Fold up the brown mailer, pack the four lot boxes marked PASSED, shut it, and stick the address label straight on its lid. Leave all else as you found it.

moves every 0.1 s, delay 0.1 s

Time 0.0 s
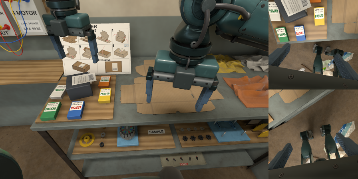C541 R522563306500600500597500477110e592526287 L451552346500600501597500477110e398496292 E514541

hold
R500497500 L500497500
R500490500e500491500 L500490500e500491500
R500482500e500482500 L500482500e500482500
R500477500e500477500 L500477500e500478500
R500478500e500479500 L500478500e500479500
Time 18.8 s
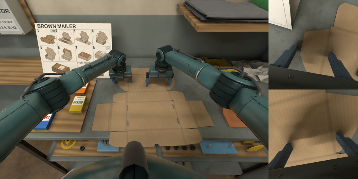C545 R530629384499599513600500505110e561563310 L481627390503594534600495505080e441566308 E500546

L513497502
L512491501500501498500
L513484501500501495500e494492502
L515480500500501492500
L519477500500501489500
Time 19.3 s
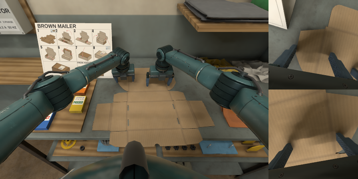C545 R531629385499599514600500505109e562563310 L484623391504594535600494506081e440563309 E500546

L519478500500501486500
L506482500500501483500
L488490499500500481500
L477504499500500481500
R499511499500500499500 L478516500501500481500
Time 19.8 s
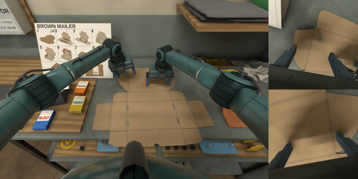C545 R530629385499599514600500505109e561562310 L483613390528589536595468505080e425567306 E500546

L488519501501500483500
L498515501501500484500
L509506502501500482500
L516498502500500479500
L520494502501500477500
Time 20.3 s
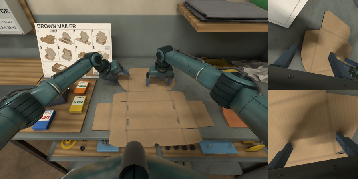C545 R530629385499599514600500505109e562563310 L482619390556574537579439504080e421577300 E500546

L519495503501499479500
L513498502500499487500
L506500501500500495500
hold
hold
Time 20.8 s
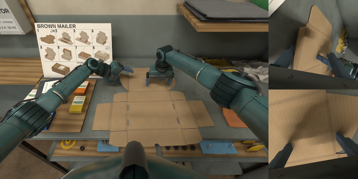C545 R530629385499599514600500505109e562563310 L488617390572558538561421503080e423581298 E500546

hold
hold
L501502502
hold
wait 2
R498494495501500499500e514496499
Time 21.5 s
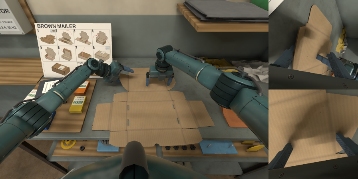C545 R530629385499599514600500505109e562563310 L488618390572558538561421503080e423581299 E500546

R498480489504500499500e532492497
R500479480508501500500
R499490471510500500500
R499498466510500500500 L500501500
R498500462512500501500
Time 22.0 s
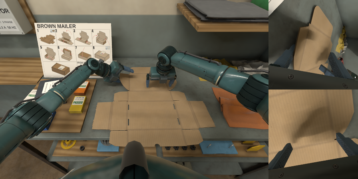C545 R529622372499596528600499505110e583562305 L488618390572558538561421503080e424581298 E500546

R498499455514500501500
R498498448516500501500
R497498443517500501500e531508476
R497498440518500501500e525510477
R496497439519499501500e517515478
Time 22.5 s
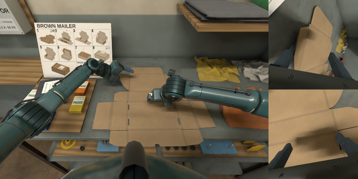C545 R529621343498583555600499504110e601567292 L488618390572558538561421503080e424581298 E500546

R496500444517499501500
R497511457513500501500
R498520473509500500500
R498520487
R500515497501500500500 L503501497499503500500
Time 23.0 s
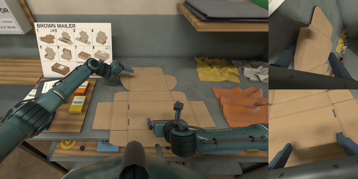C545 R528627323497570572600500505110e603577283 L488618390572558538561421503080e423581298 E500546

R500512500 L512502489497511500500
R501514499 L521502484496516500500
L521501487498511500500
L515498492502504501500e499501499
L509492490509503501500e483507493
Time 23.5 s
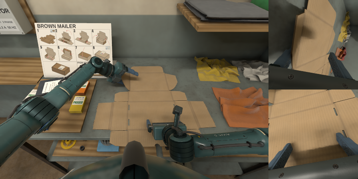C545 R527627324497567574600500505110e603579283 L496618384577559524562422494080e428580301 E500546

L506484485515504501500e473513486
L503480477521506500500e467517479
L502477470524510498500e466517475
L501477464522517496500
L499479459520524496500
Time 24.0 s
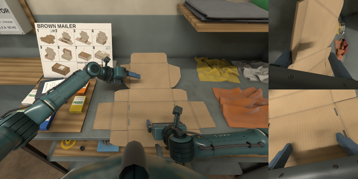C545 R527627324496567574600500505110e603579283 L497608372582548532557431456080e413587290 E500546

L497482453523531497500
L496487448528534498500
L495495444532532501500
L496506444535526503500
L498517448537518505500
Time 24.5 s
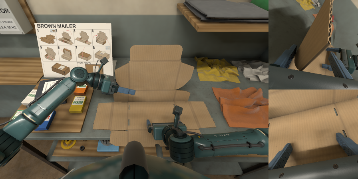C545 R527627324496567574600500505110e603579283 L494603345592539507519472406081e403592278 E500546

L501523454534511506500
L502525464527508506500e483507470
L503523475519506505500e490503480
L503518486510504505500
L503509496500502503500
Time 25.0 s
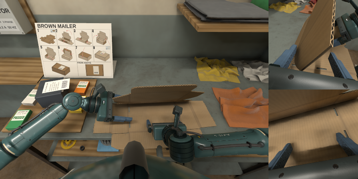C545 R527627324497567574600500505110e603579283 L493612329590540516508521402080e395596263 E500546

L504495510487498500500
L504483524474495498500
L505477537463491496500
L504478545458488496500
L500485548460483498500
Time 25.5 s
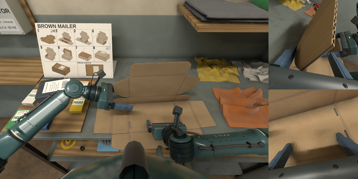C545 R527627324497567574600500505110e603579283 L494603342592538509520473406080e401593276 E500546

L491491544467480501500
L475497534477481502500
L464500523487484503500
L461500512495487504500
L467499504499491504500
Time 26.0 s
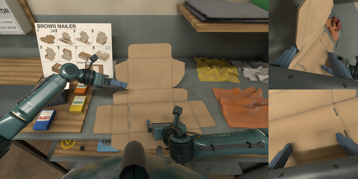C545 R527627324497567574600500505110e603579283 L480600357587545522546444432080e398587279 E500546

L481500502
L495501502
hold
hold
R505504497493499499500 L496508478495492506460
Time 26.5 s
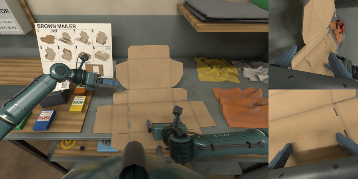C545 R527627324497567574600500505110e603579283 L475600357585547525550444433080e394586277 E500546

R507494497488498499500e508483505 L492516454489484513460
R504490505483498499500 L496517442487482515460
R498491513477499498500 L503516443487483515460
R496498517473500498500 L515516447487485514460
R493500519472500498500 L525514451487486514462
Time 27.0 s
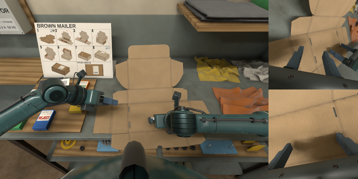C545 R528624327498588547600499507110e603569289 L476608329560572534579450465039e383582266 E500546

R493501519471500498500 L533511455488487513500
R493502518472500499500 L536510458489488512500
R494507515476500499500e475494519 L538511458490488511500
R495512511481500499500 L537512457491489511500
R498513506490500499500 L532515460495493507500
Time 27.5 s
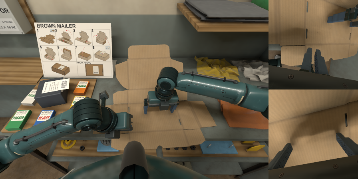C546 R524627337500600502600499508110e590566300 L496614305535589529593465493009e408596277 E500546

R500513502497500500500 L527520463499496503500
R500511500 L523525464503499499500e516517485
R501512499 L519525469506501496500e505514482
R501513499 L511516482
hold
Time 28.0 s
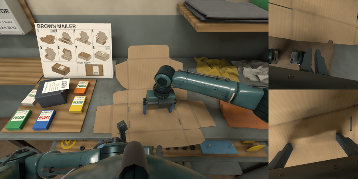C545 R524629338499600500600501508110e588567301 L507625289535587534593465494009e418604272 E500546

L500501501
L499501502500500500500
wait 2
L500500501
hold
L499508502
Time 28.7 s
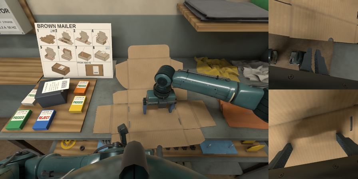C545 R524629338499600500600501508110e588567301 L507625289535587535593465494009e417604272 E500546

L497521505
L495524510
L495515517501500500500
L496500518502500500500
L497485513503500500500
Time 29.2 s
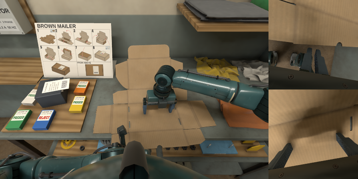C545 R524629338499600500600501508110e588567301 L505633294535587536593465494009e413603270 E500546

L499475509504500500500e503494512
L499472512505500500500
L500474517506500500500
L500478523508500500500
L499482529510499500500
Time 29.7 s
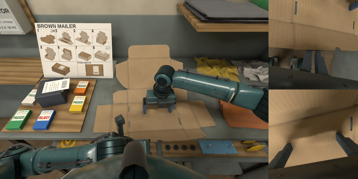C545 R524629338499600500600501507110e588567301 L505621299535584542594466490009e415600276 E500546

L498488533510499501500
L498495534510500501500
L498499534510500501500e494491508
L497504533510499501500e493493505
L498511531509499500500e493496501
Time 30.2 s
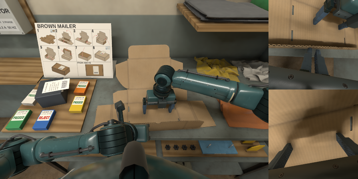C545 R524629338499600500600501507110e588567301 L504616315534576556594469485009e413597280 E500546

L497510520
L497502503500500497500
L494496487493498493500
L488495475485497489500
L481497471480496485500
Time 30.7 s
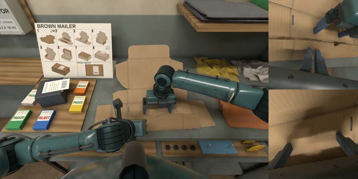C545 R524629338499600500600501507110e588567301 L502618316538574556592462487009e406596276 E500546

L476500473480495481500
L473504477480494479500
L471507481481493479500
L471511486484492480500
L471515490487490481500
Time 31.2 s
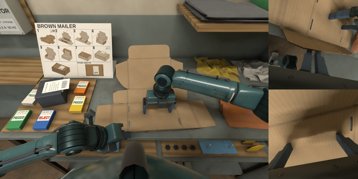C545 R524629338499600500600501507110e588567301 L488619303561571535572432514009e382587255 E500546

L477513495491492486500
L489506499496496493500
hold
L501501501
hold
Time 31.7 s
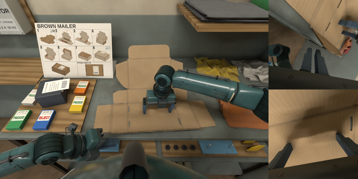C545 R524629338499600500600501507110e588567301 L480623300569564534557423528009e375580248 E500546

L500499507499502500500
L499495518499506500500
L499493525500510501500e500487528
L500490527500513500500
L505489528500515500500
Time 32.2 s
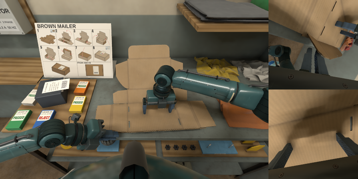C545 R524629338499600500600501507110e588567301 L480620309573564524561423520009e375576258 E500546

L513489527500517500500
L521491523500519499500
L527494518500520499500
L532498510500520500500
L534503502500519500500
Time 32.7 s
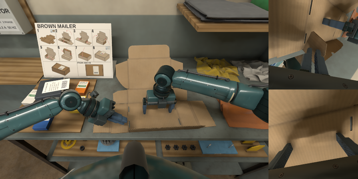C545 R524629338499600500600501507110e588567301 L492616319577564497564423497009e389580277 E500546

L531508494500518500500
L526511488500517500500
L517510489500513500500
L508506494
L492499503500495500500
